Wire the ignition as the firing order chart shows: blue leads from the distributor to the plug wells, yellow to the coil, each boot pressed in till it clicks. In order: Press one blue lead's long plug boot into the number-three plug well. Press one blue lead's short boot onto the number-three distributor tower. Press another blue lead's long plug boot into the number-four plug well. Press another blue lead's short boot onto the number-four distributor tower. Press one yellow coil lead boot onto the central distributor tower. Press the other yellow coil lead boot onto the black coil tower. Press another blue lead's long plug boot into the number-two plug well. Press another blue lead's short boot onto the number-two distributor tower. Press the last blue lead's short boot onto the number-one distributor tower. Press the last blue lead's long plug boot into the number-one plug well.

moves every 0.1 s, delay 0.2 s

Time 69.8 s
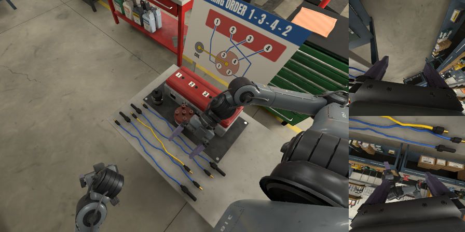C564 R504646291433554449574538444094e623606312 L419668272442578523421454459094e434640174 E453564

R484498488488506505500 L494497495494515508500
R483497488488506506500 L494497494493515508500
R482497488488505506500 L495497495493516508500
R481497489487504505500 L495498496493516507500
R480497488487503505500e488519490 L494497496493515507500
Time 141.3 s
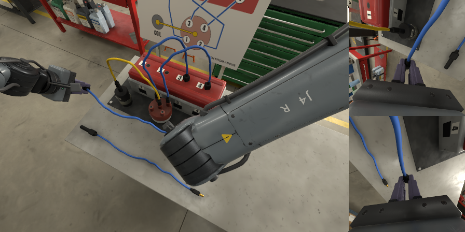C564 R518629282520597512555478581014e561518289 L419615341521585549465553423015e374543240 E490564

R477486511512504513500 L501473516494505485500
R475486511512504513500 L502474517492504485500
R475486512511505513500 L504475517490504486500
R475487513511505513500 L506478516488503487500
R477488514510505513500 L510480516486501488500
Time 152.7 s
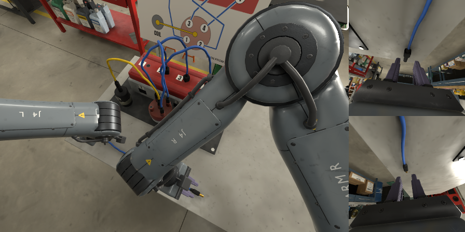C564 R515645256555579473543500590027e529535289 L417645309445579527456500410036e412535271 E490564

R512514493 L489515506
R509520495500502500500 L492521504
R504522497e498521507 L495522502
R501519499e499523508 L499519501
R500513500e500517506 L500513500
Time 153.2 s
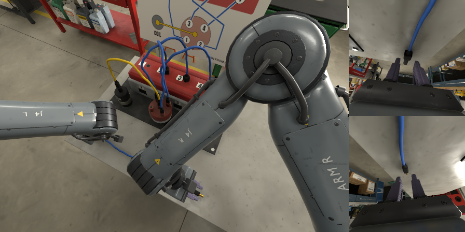C564 R520651253555579471546501589027e531540292 L413651311445579527456500410036e410540272 E490564

R500507501 L500507500
R500503501 L500504500
R500501500 L500501500
hold
R500500500500500500473 L500499500500500501464
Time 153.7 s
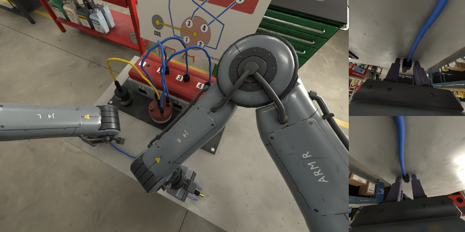C564 R520657253555579471546500589027e530547295 L412658311445579527456500410036e411544274 E490564

hold
hold
hold
hold
hold
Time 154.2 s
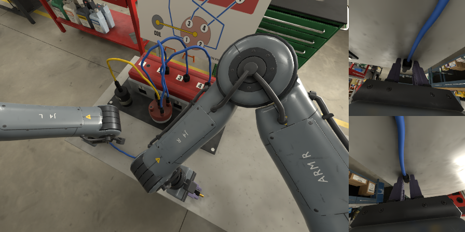C564 R520657253555579471546501589015e530547295 L412657311444578527456499410024e412544274 E490564

hold
hold
R500491500 L500492501
R500481502 L500483502500500499500
R499473506502499502500 L499477505501500496500
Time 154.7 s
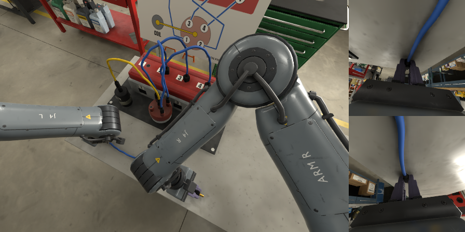C564 R520657253555579471546500589014e530547295 L412657311444578527456499410015e412544274 E490564

R498469510505498504500 L498475507502500492500e470485478
R496467513507496506500 L498474510502501487500e455491469
R495468516508495508500 L497474512503501483500e449498462
R495470517508496510500 L497476514503501482500e451504460
R495472518508496510500 L498478515503502482500e457512463
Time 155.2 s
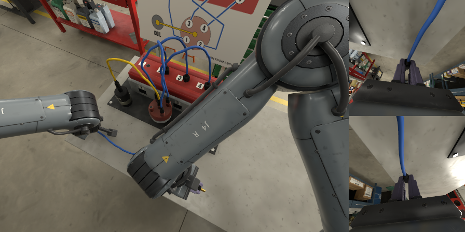C564 R519641258549585481542496591014e537534293 L412644315457585529456509411015e399537264 E490564

R494474518509496510500 L498479516503502482500e463515466
R492477518509496510500 L497479516502502482500
R491479518508497511500 L498479516502502482500
R490480518507497512500 L499478516502502482500
R490482517507497512500 L499478516501502481500
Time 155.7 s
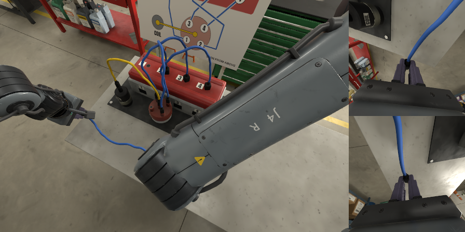C564 R515627268532595499537489592014e551518287 L410632324489593535459528413015e378542245 E490564

R488483517508498512500 L499477517500502481500
R486485516507499512500 L499476518500502482500
R485487516507500513500 L499474518500502482500
R484489516507502514500 L500473519499502482500e503497504
R482490516507503514500 L500471519498502482500e508494510
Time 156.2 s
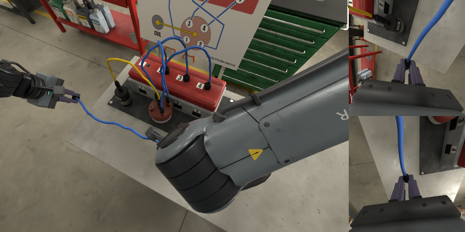C564 R509617277509599513536485592014e565512284 L410619333523591535468541415015e372545238 E490564

R480491516507504515500e514501499 L502469521497502482500
R479493516506506515500e511502500 L503469521496501483500
R478495516506508515500 L506470521494501484500
R478496515506509514500 L508472521494500485500
R478497514506511513500 L510474520493499487500e524493526
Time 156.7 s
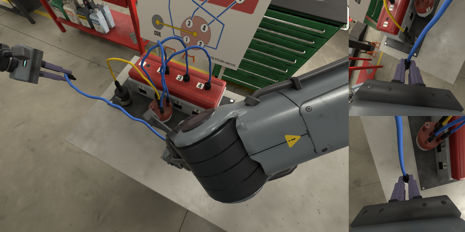C564 R498612286484595526548485586014e573512283 L411602344553580529480545413014e376543244 E490564

R479499514506512512500 L512477519493498488500e525493524
R481500515506513511500 L515480518493498490500e524497523
R483500515506514511500 L517486517492497491500e525502523
R485500515506515510500 L520489517492496492500e525505522
R486501515506515508500 L523493517492496494500e524506521
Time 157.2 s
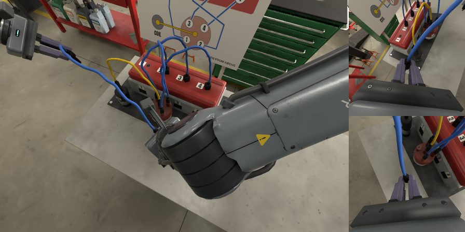C564 R487611295471586541570489571014e568514286 L417589354570569520492536407015e390540258 E490564

R488501517506515507500 L527497516492496495500e524507519
R490501518506516507500 L530501516492495495500e522510518
R492502518507516506500 L533505516492494495500e521512516
R493502519507516505500 L536509515492493496500e521512515
R494502520507516505500 L539514515492493497500e521513514
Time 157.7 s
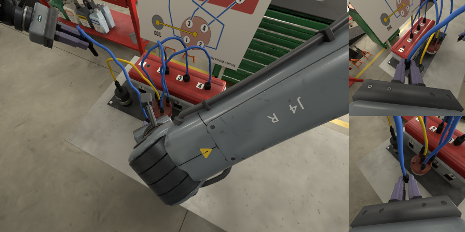C564 R480612304474576559588495546014e554515285 L432587364575564516503521402015e403544270 E490564

R496503521507516505500e466501488 L541516515493493497500e521514513
R498504522507516504500e464499483 L543520515493493498500e521516512
R498504522507515503500e467504486 L543522514493493498500e522516511
R499505521506512502500e476509495 L540522512495493498500e520517510
R500506519504508502500e485510500 L535520511496494499500e518515508
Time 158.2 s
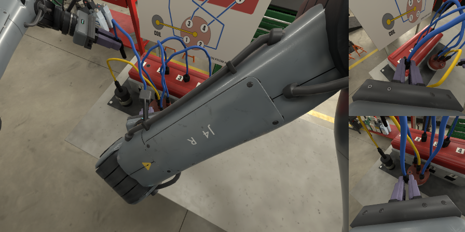C564 R477614316488566574599499517014e536515280 L454596372577562516517505402015e416552278 E490564

R500507515502504501500 L527518508e516512506
R501507512 L521515506
R501506509 L514511504
R500505506 L508507503
R499503503 L503504501
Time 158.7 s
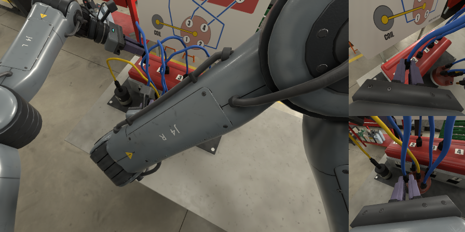C564 R477617324495562579600500506014e528520279 L470606376576562518523500403015e426559282 E490564

hold
hold
hold
hold
hold
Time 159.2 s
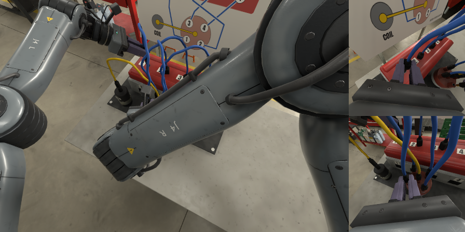C564 R477618325495562579600500507014e528521280 L472607377576562519523500403018e427560282 E490564

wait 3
R501501501 L501501500
R501503501 L502503501499499499500
R501504501 L502504501
R500504500 L501504500500500500500
R500505500 L500504500
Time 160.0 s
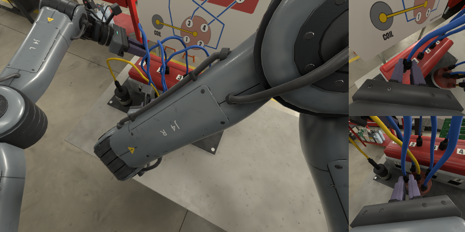C564 R478619326495562579600500507014e528521281 L472608377577562519524500403021e427561282 E490564

R500505500 L499505500
R500506500 L499506500
R500506500 L500507500
R500504500
R500502500
